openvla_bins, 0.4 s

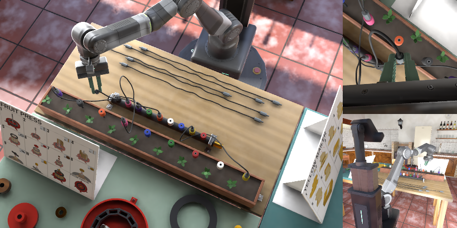R -278 -92 1458, 4 77 64, -97 19 -17, 14. Base. Camera 1519, -3 -38 -92

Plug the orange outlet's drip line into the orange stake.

131 167 141 86 160 141 1 128 128 128
